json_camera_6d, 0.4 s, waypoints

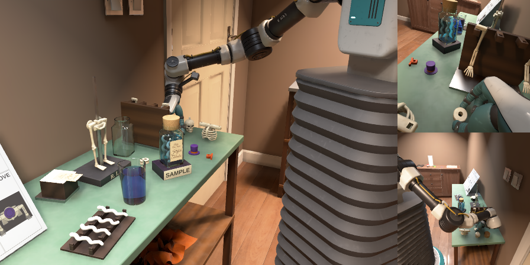R -69 2 1184, 33 94 10, -54 28 -80, 12, tips 16 28 125, 15 65 126, 7 44 74, -10 40 65, -21 39 59. Base. Camera 427, 2 -94 -34
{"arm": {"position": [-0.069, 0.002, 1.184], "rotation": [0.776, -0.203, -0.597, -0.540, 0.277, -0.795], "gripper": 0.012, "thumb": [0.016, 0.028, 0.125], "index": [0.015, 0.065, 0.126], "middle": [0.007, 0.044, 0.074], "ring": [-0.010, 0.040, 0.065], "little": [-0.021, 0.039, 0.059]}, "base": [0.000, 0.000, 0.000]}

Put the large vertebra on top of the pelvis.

{"arm": {"position": [-0.070, -0.012, 1.180], "rotation": [0.771, -0.196, -0.605, -0.547, 0.281, -0.789], "gripper": 0.000, "thumb": [0.016, 0.032, 0.124], "index": [0.016, 0.062, 0.125], "middle": [0.007, 0.044, 0.068], "ring": [-0.010, 0.040, 0.061], "little": [-0.021, 0.040, 0.055]}, "base": [0.000, 0.000, 0.000]}
